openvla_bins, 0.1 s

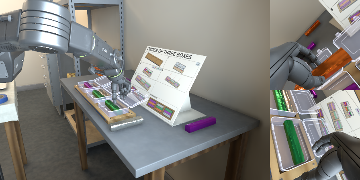R -66 37 837, -2 96 28, 39 -25 88, 54, tips 13 6 105, 20 72 105, 5 72 105, -8 34 55, -18 33 50. L -217 -127 1159, -2 94 34, -87 15 -46, 22, tips 13 -19 104, 20 -54 106, 5 -54 105, -8 -36 47, -18 -35 43. Base. Camera 391, -1 -95 -32

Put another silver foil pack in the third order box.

131 132 119 129 99 117 171 128 128 128 128 128 128 128 128 128 128 128 128 128 128 128 130 140 111 128 128 129 24 128 128 128 128 128 128 128 128 128 128 128 128 128 128 128 128 128 128
